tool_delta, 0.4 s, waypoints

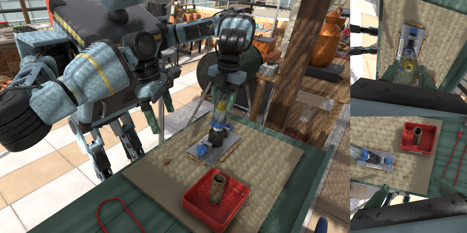R -20 355 550, 31 94 -10, -30 0 -95, 110. L 172 370 677, 0 100 0, 77 1 -64, 53. Base. Camera 566, 2 53 84, 100 -4 0

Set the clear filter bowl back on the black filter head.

R500500499500500500500 L501500525500500500490 B500500500
